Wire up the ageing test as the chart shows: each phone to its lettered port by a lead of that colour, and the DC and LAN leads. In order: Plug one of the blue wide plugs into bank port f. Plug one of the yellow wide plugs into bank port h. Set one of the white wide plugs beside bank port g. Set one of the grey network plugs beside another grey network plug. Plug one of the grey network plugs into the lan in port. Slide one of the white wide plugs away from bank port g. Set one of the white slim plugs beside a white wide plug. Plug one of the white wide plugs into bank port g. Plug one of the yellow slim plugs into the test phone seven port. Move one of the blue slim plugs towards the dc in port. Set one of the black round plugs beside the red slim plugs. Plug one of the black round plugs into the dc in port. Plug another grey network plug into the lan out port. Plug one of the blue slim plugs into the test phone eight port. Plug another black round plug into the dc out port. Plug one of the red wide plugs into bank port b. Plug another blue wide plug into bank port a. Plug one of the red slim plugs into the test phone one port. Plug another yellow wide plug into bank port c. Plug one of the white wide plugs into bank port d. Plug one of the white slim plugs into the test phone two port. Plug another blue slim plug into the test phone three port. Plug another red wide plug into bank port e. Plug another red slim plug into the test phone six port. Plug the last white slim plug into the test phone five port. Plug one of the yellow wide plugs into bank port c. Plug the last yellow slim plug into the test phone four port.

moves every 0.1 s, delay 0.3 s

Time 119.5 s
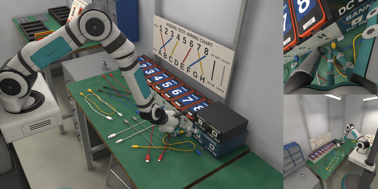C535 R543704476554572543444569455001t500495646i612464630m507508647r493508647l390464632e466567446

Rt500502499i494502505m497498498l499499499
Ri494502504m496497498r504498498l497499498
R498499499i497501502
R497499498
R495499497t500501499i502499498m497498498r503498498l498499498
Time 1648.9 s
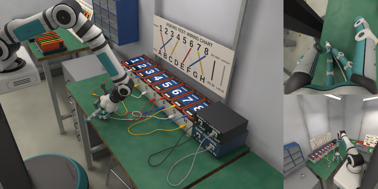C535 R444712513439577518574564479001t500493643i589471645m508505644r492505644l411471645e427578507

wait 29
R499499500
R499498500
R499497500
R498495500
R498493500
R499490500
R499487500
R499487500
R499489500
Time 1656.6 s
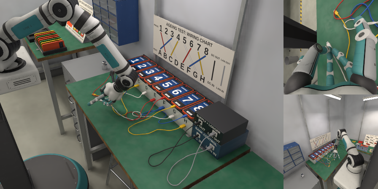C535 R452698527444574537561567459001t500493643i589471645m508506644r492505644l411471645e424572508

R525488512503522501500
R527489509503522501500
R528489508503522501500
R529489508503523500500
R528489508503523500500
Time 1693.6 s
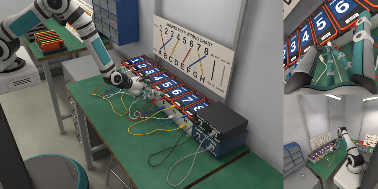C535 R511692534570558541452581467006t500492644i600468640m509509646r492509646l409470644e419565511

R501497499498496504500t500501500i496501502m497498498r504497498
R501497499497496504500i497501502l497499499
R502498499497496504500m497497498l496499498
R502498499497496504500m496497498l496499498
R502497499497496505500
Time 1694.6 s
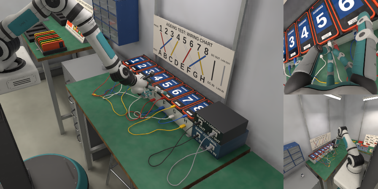C535 R511691533557569544447572455006t500493644i597468641m508510646r491510647l403468641e418563510

R502498500
R502499500500499501500
R501499500
hold
hold
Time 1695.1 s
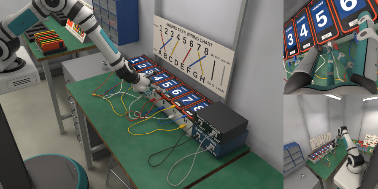C535 R512690533550575544445566449006t500494644i598468640m508511646r491511647l403468641e418563510

R501499501501502499500
R501498501502503498500
R501497501504504496500t500501499i499500501m496495497r505495496
R502497501505505495500i496501502r506494496l502501501
R502498501505505494500t500502499i495501503m496494497l503501502
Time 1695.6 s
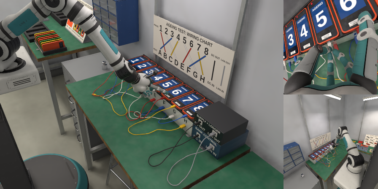C535 R512690533551574544444567451006t500493644i598468640m508511646r491511647l403468641e418563510

R502498501504504494500m496495497l504502502
Ri495502502l504502502
R501499501501501498500l504501502
Ri497501501l504501502
hold
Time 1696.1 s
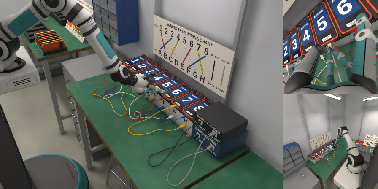C535 R512689533560566545447575460004t500494643i594469643m508510646r492509646l406470643e418563509

Ri499500501
hold
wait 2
R502500502500501500500
R502500502500502500500
R502500502500502499500
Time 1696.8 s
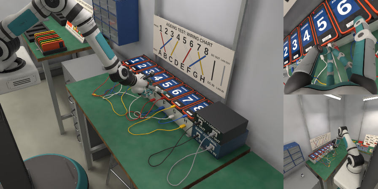C535 R512689533560566545447575461004t500494643i589471645m508509646r492509646l411471645e418563509

R503499502
R503499502500501499500
hold
R503499502501501500500
hold
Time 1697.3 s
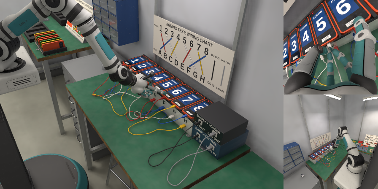C535 R513689533562566543446575462004t500495643i589471645m508510646r492509646l411471645e418563510

hold
hold
R503498502500500498500
R504498502501501497500
R505498502502502497500
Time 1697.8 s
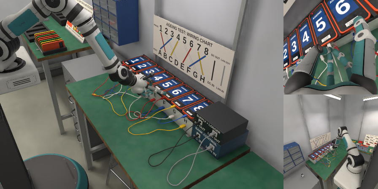C535 R513690533562566543446575463004t500495643i589471645m508510646r492509646l411471645e418563510

R505498502502502496500
R504498503502502496500
R503498503502501497500
hold
R504497502
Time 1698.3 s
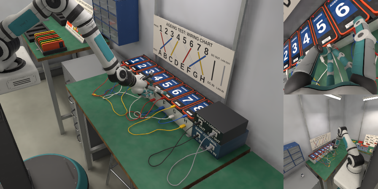C535 R514689533566562543448578466004t500495643i589471645m508510646r492509646l411471645e419564510

hold
hold
R504498502
hold
hold
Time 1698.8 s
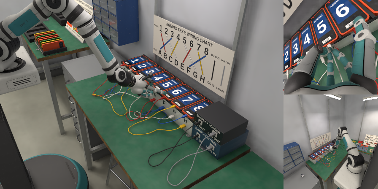C535 R513689534567561543449579467004t500495643i589471645m508510646r492509646l411471645e419564510

R502498501501501499500
R501498501
R499498500500501499500
R498498499500501499500
R498497499
R499497499
R499497499t500499500i506498497m496497498r504498498l494498497
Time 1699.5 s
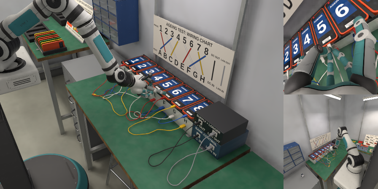C535 R513689534567561542449580468004t500494643i589471645m508509646r492509646l411471645e419564510

Rt500495502i513496492m498500500r501501500l487496492
R500497500t500490503i518494489m501504501r499505501l482494489
Rt500493502i516495489m500503500r500503500l484495489
R499497500t500493501i511496491m502505500r498505500l489496491
Rt500498501i506498494m501502500r500502500l494498494
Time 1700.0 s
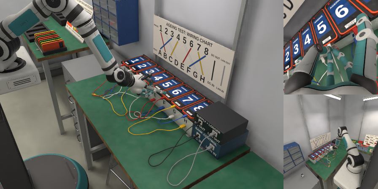C535 R513689533568560542449580468007t500491645i597468641m509509647r491509646l402468641e418563510

R499497500t500496501m502504500r498505500
R499496500t500498500i504499496m501501500r499502500l498499498
R497492499499500501500t500495500i504499496m502503500r497503500l498499498
R495488498498500503500m502502500
R494484498498500503500l496499496
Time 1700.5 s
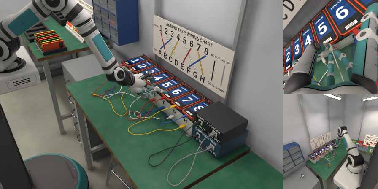C535 R513687533568560542449580468020t500482647i609464633m511515647r490515647l391464633e418563510

R492483498497498504500t500499500
R485481499495494506500t500501500
R479479499494490509500m499499500r501499500
R476478499493488510500
R476479499492488509500t500501500
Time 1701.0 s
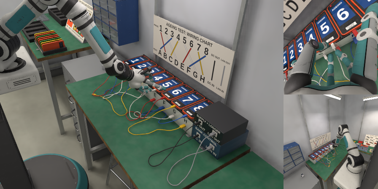C535 R510681533563566541445575464027t500478647i609465633m513517647r487518647l391464633e413557511

R478481499493490508500
R481484500494491508500
R488490500496494505500
hold
hold
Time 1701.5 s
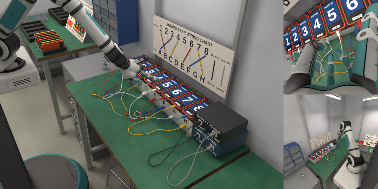C535 R498670532544579542444561444024t500480647i609465633m512516647r488517647l391464633e402546511

hold
hold
R495499499496493499500
R491498498491485498500t500501500m500499500r501499500
R487498498487478497500
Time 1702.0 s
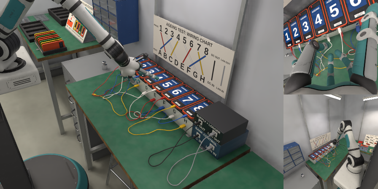C535 R496669532540582541444558440024t500480647i609465633m512516647r488516647l391464633e400545511

R485499498484473496500
R484501497483469497500m499500500
R483502496484468498500t500501500m499499500
R483504495486468499500r500499500
R483505495487468499500
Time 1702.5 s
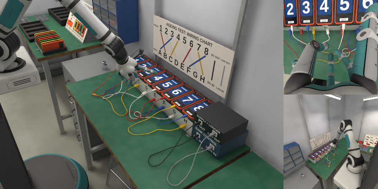C535 R490669531530588536474544414023t500481647i609465633m512516647r489516647l391464633e398543512

R483506495487467501500
R484507494488466502500t500501500
R484509493490466504500r501499500
R484510493492467506500r501500500
R485511493493467507500m499499500r501499500
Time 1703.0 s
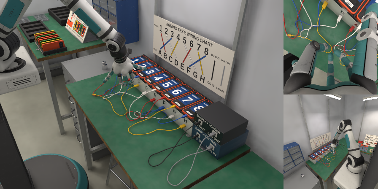C535 R481672528512596525532520407021t500482647i609465633m511515647r489515647l391464633e398543514

R485514493494467507500
R488520494496473506500
R491528495498482505500
R495536497499491502500
R497541498
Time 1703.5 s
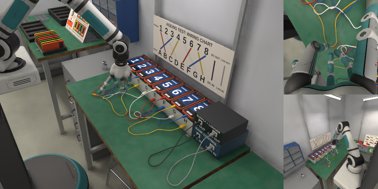C535 R472680524490599512579515441019t500483647i609465633m510514647r490514647l391464633e404547515

R498542499
R498540498
R499532498
R499522499
R499514499
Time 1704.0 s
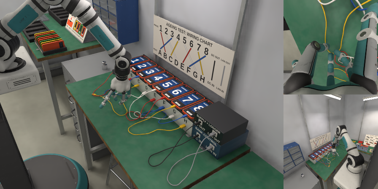C535 R471700523485598509585517451018t500483647i609465633m510514647r490514647l391464633e415558516

R498510498500500500500
R496507493
R495504488
R492502482
R491501478m500501500
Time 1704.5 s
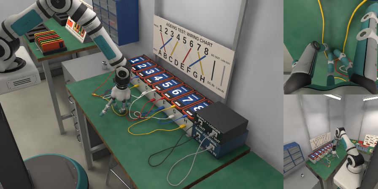C535 R470711522485598509585518450018t500483647i609465633m510514647r490514647l391464633e420566516

R493500476
R495500476m500503501r498502501
R497500477
R498500477r497503501
R499500480m500503502
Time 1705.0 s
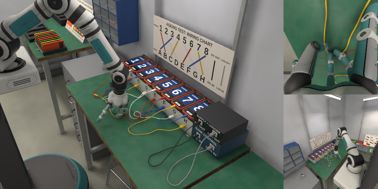C535 R467712513485598509585517450016t500483647i609465633m510512646r491512646l391464633e420565510

R499500485m500504502r497503502
R499500492
Rr496503503
Rm500506502r495503503
Rr494504503
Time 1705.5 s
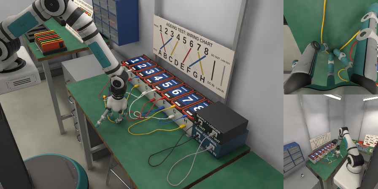C535 R467712502485598509585517451016t500483647i609465633m511512646r492513645l391464633e419566505

hold
Rm499507502r493504503
R499501498
R499501496r492504503
R498501493m499507502
R497501490r491505504
R496501487m499508502
R496501485r490505504
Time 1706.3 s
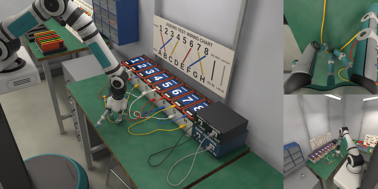C535 R467712502485598509585517451017t500483647i609465633m510513646r492513646l391464633e419566504

R495501485
R494501487
R493501488r492505503
R492501489m500504501
R491502490m500503501
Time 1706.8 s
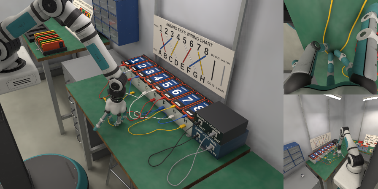C535 R466711496486599509585517451019t500483647i609465633m509516647r490513647l391464633e419565501

R492502491m500502501
R493502493m501501501
R495502496m501500501r493503503
Rr494503503
Rm500500501
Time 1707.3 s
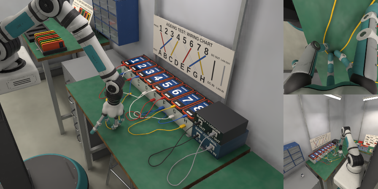C535 R463711491486599509585517451021t500483647i609465633m509517647r489515647l391464633e417564498

Rm500499501
hold
Rr494503502
R497502499m501499500
R498502495
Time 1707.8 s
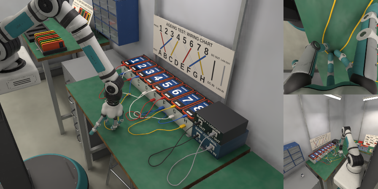C535 R462711490486599509585517451020t500483647i609465633m510516647r489514647l391464633e417564497

R498502490
R499501486
R500501484r495504503
R501501484
R501501486
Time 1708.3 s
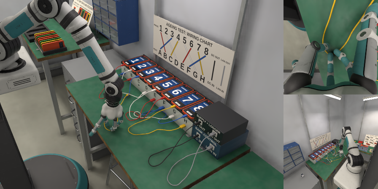C535 R462711487485599509585517451018t500483647i609465633m511513647r489513646l391464633e417565496

Rm500503500r496506503
R499501497m499503500
Rr495507504
Rm499503501
Rr495508504
